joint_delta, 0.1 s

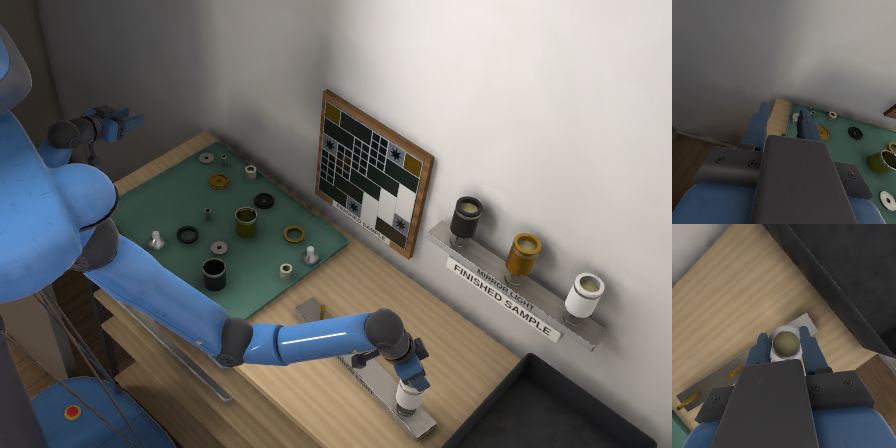R joints 55 40 79 11 -94 -21, 484 -722 157, 39 -23 -89, -51 -86 0, 44. L joints 8 -11 142 0 -60 0, 516 275 232, 94 12 -32, 12 -99 1, 42. Torso joints 680. Base. Camera -368 -1125 1573, 54 42 -73, 68 -73 8

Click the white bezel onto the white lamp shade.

R499506499497485502500 L499502502499497501500 B500500500
